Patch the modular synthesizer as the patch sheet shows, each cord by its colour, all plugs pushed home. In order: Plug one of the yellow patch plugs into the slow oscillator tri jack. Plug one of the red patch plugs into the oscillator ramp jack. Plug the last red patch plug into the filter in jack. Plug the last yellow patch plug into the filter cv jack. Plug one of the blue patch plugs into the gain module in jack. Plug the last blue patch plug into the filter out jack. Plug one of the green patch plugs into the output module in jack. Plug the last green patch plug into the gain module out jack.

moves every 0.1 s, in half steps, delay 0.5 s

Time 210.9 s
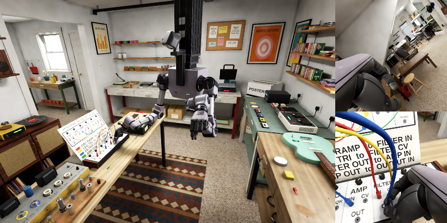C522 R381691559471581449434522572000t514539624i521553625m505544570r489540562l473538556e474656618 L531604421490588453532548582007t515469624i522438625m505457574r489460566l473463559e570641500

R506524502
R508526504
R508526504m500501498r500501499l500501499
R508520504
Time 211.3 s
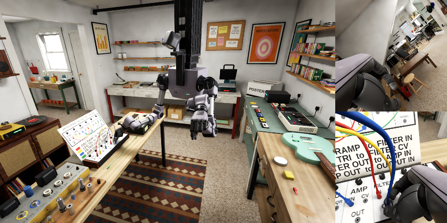C522 R381692559470580448434522572000t514538624i521553625m505544566r488541558l473538553e474656619 L531604421490588453532548582007t515469624i522438625m505457574r489460566l473463559e570641500

R508520504
hold
hold
hold
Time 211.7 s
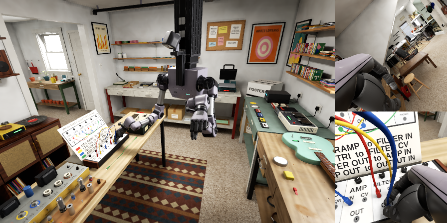C522 R381693559470580448434522572000t515538624i521552625m505544564r488541557l473539552e474656619 L531604421490588453532548582007t515469624i522438625m505457574r489460566l473463559e570641500

R508518504r500501500
R504510502t501511496i499491496m500500502r500500501
R500502500t501503498i500499499m500499505r500499505l500499504
R500502500t501496500i501507501m500500508r500498508l500499506
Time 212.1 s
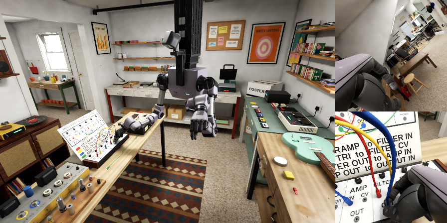C522 R381693559470580448434522572000t515538624i521552625m505545562r488542556l472540551e475656619 L531604421490588453532548582007t515469624i522438625m505457574r489460566l473463559e570641500

Rt501493500i501509501m500498509r500500507l500500506
Rt501493501i501509501m500499507r500499505l500499504
Rt500496500r500499503l500499503
Ri500501500
hold
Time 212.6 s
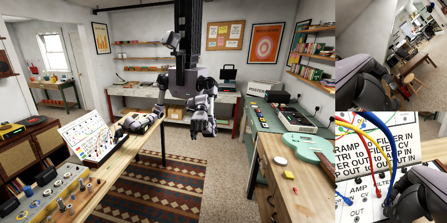C522 R381693559471580448434522572000t514537624i521553625m505545564r488542558l472539552e474656619 L531604421490588453532548582007t515469624i522438625m505457574r489460566l473463559e570641500

hold
hold
R513494519t499499500i500502500
R526486535
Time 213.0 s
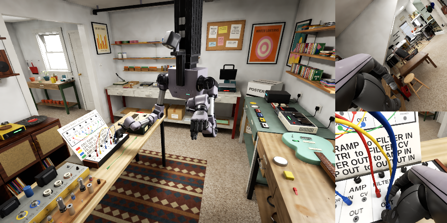C522 R381694559471581449434522572007t515530624i522563626m505543574r489541565l473538559e474656618 L531604421490588453532548582007t515469624i522438625m505457574r489460566l473463559e570641500

R542482542t500499500i500501500
R554474538
R568476539508500498500
R570484539518498495500
R551508534530498493500
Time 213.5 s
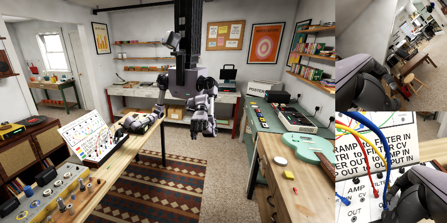C522 R383692561471581449434522572008t515530624i522563626m505543574r489540566l473538560e475656620 L531604421490588453532548582007t515469624i522438625m505457574r489460566l473463559e570641500

R531530531544496490500
R523538529551496486500
R521536529551496486500
R521532529551494484500
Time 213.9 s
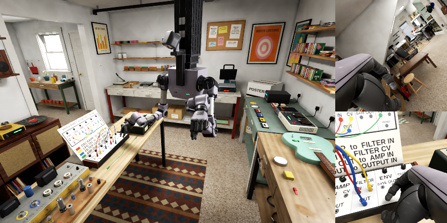C522 R396687570472583452434519573009t515529624i522563626m505543574r489540566l473538560e484657629 L532604421490588453532547582007t515469624i522438625m505457574r489460566l473463559e571641500

R521530529551494484500
R521526527549494482500
R521522527549494480500
R519518525549496480500
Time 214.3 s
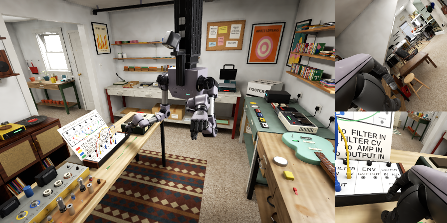C522 R403694578480596481433501574009t515529624i522563626m505543574r489540566l473538560e490658625 L531604421490588453532548582007t515469624i522438625m505457574r489460566l473463559e570641500

R519516521549496480500
R519512519547496478500
R517508517545496478500
R513506515545496476500
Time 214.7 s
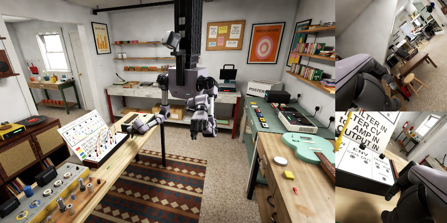C522 R409700587493598517428483567009t515529624i522563626m505543574r489540566l473538560e490658618 L532604421490588453532548582007t515469624i522438625m505457574r489460566l473463559e570641500

R511504513543496478500
R508502508535496482500
R506502504525498487500
R504502502514500493500
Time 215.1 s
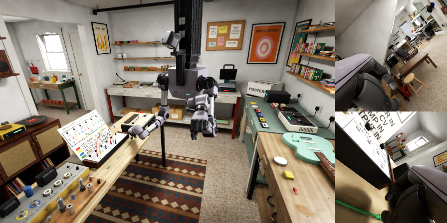C522 R413702593506585552422471556009t515529624i522563626m505543574r489540566l473538560e488657611 L532604421490588453532548582007t515469624i522438625m505457574r489460566l473463559e570641500

hold
hold
hold
R500518500
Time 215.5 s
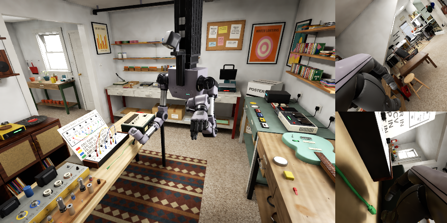C522 R416702596516565575416469545009t515529624i522563626m505543574r489540566l473538560e484656605 L532604421490588453532548582007t515469624i522438625m505457574r489460566l473463559e570641500

R500534502
R500536500
R498530500
R498516500
hold
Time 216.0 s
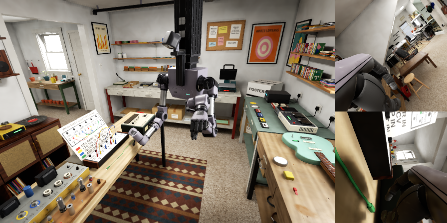C522 R416702596517561577416469544009t515529624i522563626m505543574r489540566l473538560e483656604 L531604421490588453532548582007t515469624i522438625m505457574r489460566l473463559e570641500

R502504502t504499501
Rt505499501
Rt504500501i500498500
Rt504503501i500495500
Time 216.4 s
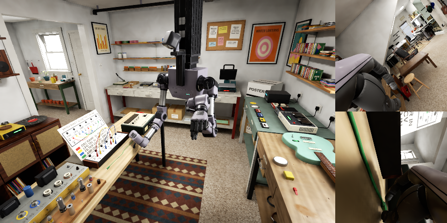C522 R416709596517561577416469544008t513530624i522563626m505543574r489540566l473538560e481655601 L532604421490588453532548582007t515469624i522438625m505457574r489460566l473463559e570641500

Rt503504501
Rt503505500i499495500
Rt503506500i499495500
Rt503506500i499495500
Rt503505500i500494500
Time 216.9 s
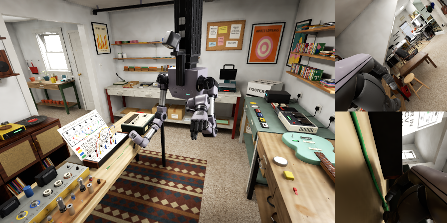C522 R416709596517561577416469544007t512531624i522562626m505543574r489540566l473538560e481655601 L531604421490588453532548582007t515469624i522438625m505457574r489460566l473463559e570641500

Rt503503499i500496498
Rt503507497i499492496m500500497r500500497l500500498
hold
Rt503509498i499491497m500500497r500500497l500500497
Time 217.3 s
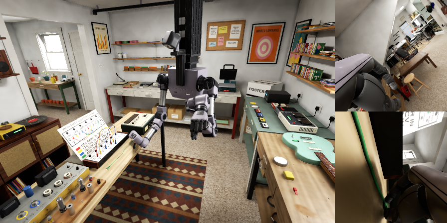C522 R416710596517561577416469544000t512536624i521556626m505543574r489540566l473538560e481655601 L531604421490588453532548582007t515469624i522438625m505457574r489460566l473463559e570641500

Rm500500497r500500497
Rm500500497r500500497l500500498
hold
Rm500500497r500500497l500500498
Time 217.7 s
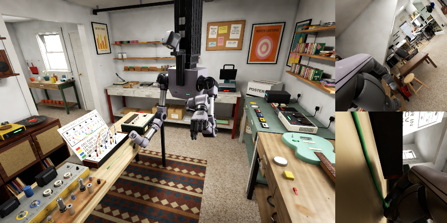C522 R416710596517561577416469544000t512537624i521555626m505543572r489540565l473538559e481655601 L531604421490588453532548582007t515469624i522438625m505457574r489460566l473463559e570641500

R500500502
R496484500500500502500m500500497r500501498l500501498
R486464497502500506500t503507498i499492497m500501498l500501498
R464454488505502516500t503505498i500494498m500501500r500501500l500501499
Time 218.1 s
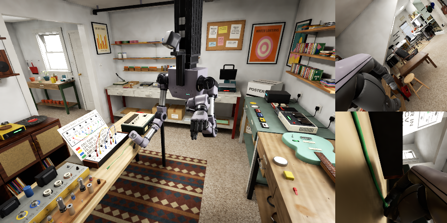C522 R416710596517561577416469544000t512537624i521555626m505543568r489540561l473538556e481655601 L531604421490588453532548582007t515469624i522438625m505457574r489460566l473463559e570641500

R445452479509504524500r500501501
R437452477509504528500t502506498m500500502r500500502l500500501
R441458481509502528500
R453478486507502522500
R466498492503502512500
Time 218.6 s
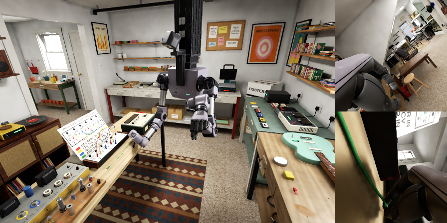C522 R415706596516561577416467544000t513537625i521555626m505544565r488541558l473539553e481655602 L532604421490588453532547582007t515469624i522438625m505457574r489460566l473463559e570641500

R484504497
R496502500
hold
hold
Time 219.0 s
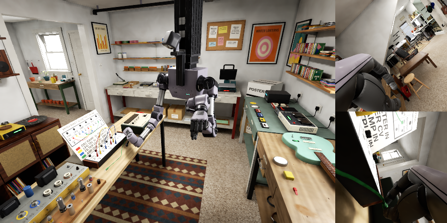C522 R402696592506558581426448543000t513536624i521555626m505544567r488541560l473539554e471652596 L532604421490588453532548582007t515469624i522438625m505457574r489460566l473463559e570641500

R498508502
R496514504
R494514502500500502500
R496510500t501506499i500495498m500500501l500500501
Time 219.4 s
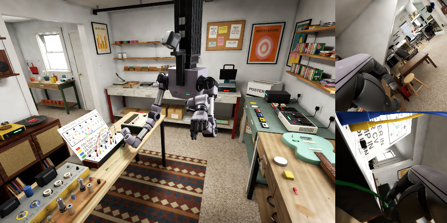C522 R397695591503557582429443543000t513536624i521555626m505544567r488541560l473539554e466649592 L531604421490588453532548582007t515469624i522438625m505457574r489460566l473463559e570641500

Rt502505499r500500501
Rt503503500m500500501
Rm500500501
Rl500499501
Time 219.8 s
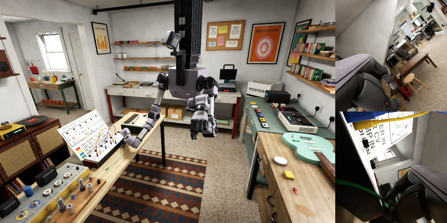C522 R397697591503557582429443542000t513536624i521555626m505544567r488541560l473539554e466649592 L532604421490588453532548582007t515469624i522438625m505457574r489460566l473463559e570641500

R500500500t504504499i500492498m500500502r500500501
R502486500494498500500t505511496i499485494m500500501
R504470500484498503500t505519493i498478490m500500498r500500499l500501499
R500466506470500509500t504521492r500500497l500500498
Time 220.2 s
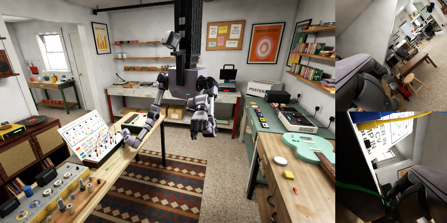C522 R396698591503557582430443543000t511538624i521556626m505544568r488541561l473539555e465648591 L531604421490588453532548582007t515469624i522438625m505457574r489460566l473463559e570641500

R492468510457500512500t505523491i498479489m500500497l500501498
R487472513449498512500t507523491i498478489m500500497r500501497l500501498
R487476513449498512500t509519493i499482492m500500497l500501498
R487478511451498514500t510512497i499489496m500500497r500501498l500501498
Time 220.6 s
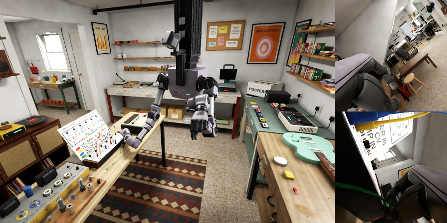C522 R396697591502559581430444543000t512537624i521554626m505544570r489541561l473538556e466649592 L531604421490588453532548582007t515469624i522438625m505457574r489460566l473463559e570641500

R487480511449498514500t510510497i499491496m500501498r500501498l500501498
R487484513449498514500t509510497
R487488513447498514500t506511497
R487490513447498514500
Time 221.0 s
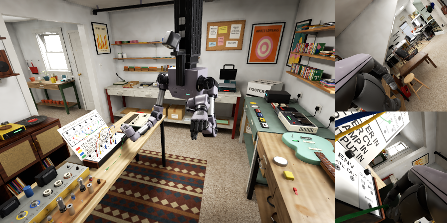C522 R395691592497581559433454559000t508539623i521552625m505544566r488541558l473539553e472654604 L531604421490588453532547582007t515469624i522438625m505457574r489460566l473463559e571641500

R487492513449498514500t504512496i499487495
R487496513449498514500
R487500511449496512500t505515495i499485494
R487502511447496514500t505517494i498483492
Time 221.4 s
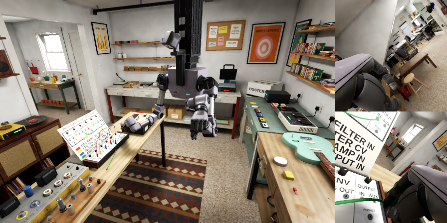C522 R392687593487596524436473572000t512538624i521554626m505545563r488543556l472540551e474656619 L532604421490588453532547582007t515469624i522438625m505457574r489460566l473463559e571641500

R487506511449498512500t505519493i498481491
R488512503456498510500t506521492i498479490
R482516493466498508500t507523491i498478489
R481520483480498505500t508523491
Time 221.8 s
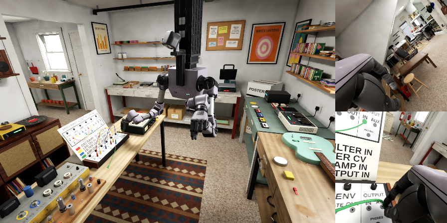C522 R388686594476596485436496577000t512538624i521554626m505545563r488543556l472540551e473653640 L531604421490588453532547582007t515469624i522438625m505457574r489460566l473463559e571641500

R481520477t509523491
R489512481t510519493i499481491
R496504494t509512497i499488495
Rt509510497i499490496
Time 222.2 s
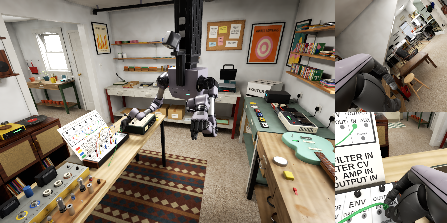C522 R385687595469582451434519573000t510538624i521553625m505545563r488543556l472540551e470644662 L531604421490588453532547582007t515469624i522438625m505457574r489460566l473463559e571641500

hold
hold
Rt505512496
hold
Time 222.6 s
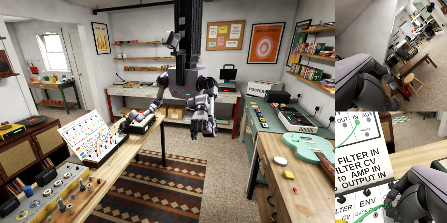C522 R382690590468576444433524570000t509539624i521553625m505545563r488543556l472540551e470645659 L532604421490588453532548582007t515469624i522438625m505457574r489460566l473463559e570641500

hold
hold
hold
hold
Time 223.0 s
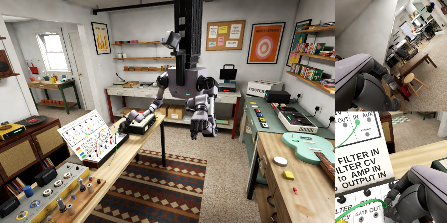C522 R382690590468576444433523571000t513537625i521554626m505545563r488543556l472540551e470645659 L531604421490588453532548582007t515469624i522438625m505457574r489460566l473463559e570641500

hold
hold
R500504506498502506500
R501506512496502510500
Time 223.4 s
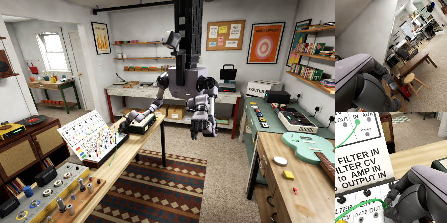C522 R382690590468576444433523571000t513537624i521554626m505545563r488543556l472540551e470645659 L532604421490588453532548582007t515469624i522438625m505457574r489460566l473463559e570641500

R504506510
R500502504
R498504500
R500506500
R502508500
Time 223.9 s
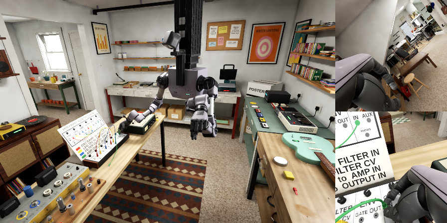C522 R381691591466575444433523571000t513537624i521554626m505545563r488543556l472540551e471645659 L531604421490588453532548582007t515469624i522438625m505457574r489460566l473463559e570641500

R500508500
Rt503512496
R500502500
hold
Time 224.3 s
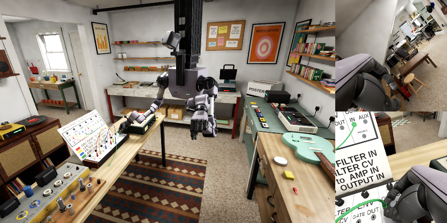C522 R382692592464574443433522571000t513537624i521554626m505545563r488543556l472540551e472645661 L531604421490588453532548582007t515469624i522438625m505457574r489460566l473463559e570641500

hold
Rt504513496i499488495
Rt504512496i499489495
Rt505514495i499487494
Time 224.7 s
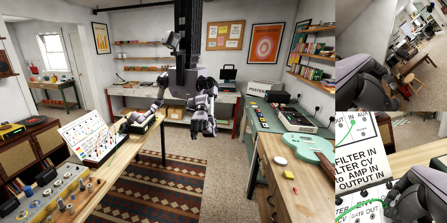C522 R382693592464574443433522571000t513537624i521554626m505545563r488543556l472540551e473645660 L531604421490588453532548582007t515469624i522438625m505457574r489460566l473463559e570641500

R500504500t505516494i499485493
R500508500t504511497i499489496
R502512500t504512496i499488495
R502514500t505515495i499486494
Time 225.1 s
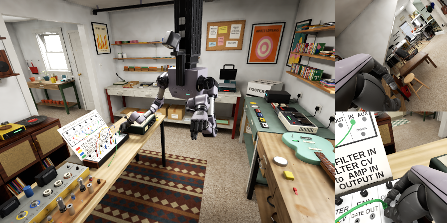C522 R382693592464574443433522571000t512538624i521554626m505545563r488543556l472540551e473645660 L531604421490588453532548582007t515469624i522438625m505457574r489460566l473463559e570641500

R502516500t505517494i499484493
R502514502t505520493i499482492
R504516502t505522492i498480491
R504516500t505524490i498478489
